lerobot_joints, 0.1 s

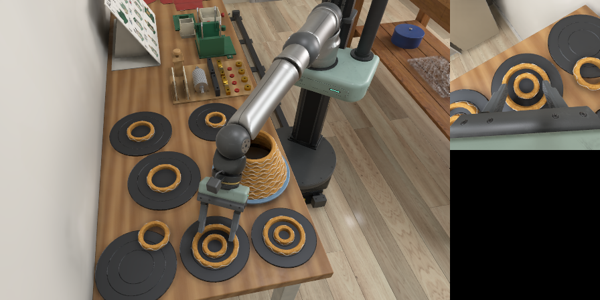R joints -7 71 -23 32 36 46 156, 896 41 879, 56 12 -82, 21 -98 0, 65. Torso joints 460. Camera 1236 255 1621, -58 -33 -75, -49 87 0
{"j1.pos": -7.3, "j2.pos": 71.5, "j3.pos": -23.4, "j4.pos": 32.2, "j5.pos": 36.1, "j6.pos": 45.6, "j7.pos": 156.1, "grip.pos": 59, "t1.pos": 459.8}

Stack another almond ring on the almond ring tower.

{"j1.pos": -7.1, "j2.pos": 74.2, "j3.pos": -23.1, "j4.pos": 30.5, "j5.pos": 36.9, "j6.pos": 41.7, "j7.pos": 156.9, "grip.pos": 59, "t1.pos": 460.0}
